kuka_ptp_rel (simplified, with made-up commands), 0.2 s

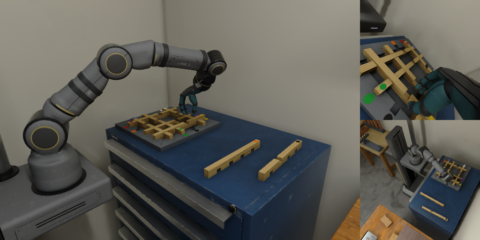R joints 23 42 3 60 32 94 -116, 517 -82 77, 0 0 -100, -5 100 0, 27, tips 13 19 104, 18 59 105, 3 59 105. Torso joints 575. Base. Camera -91 -718 390, 62 70 -36, 74 -67 -3

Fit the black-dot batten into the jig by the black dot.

PTP_REL {A1 0.12, A2 0.13, A3 -0.01, A4 -0.18, A5 0.03, A6 0.13, A7 -0.08}
GRIP(27.8)
SET_base({forward 0.0, left -10.3, turn_left 0.00})
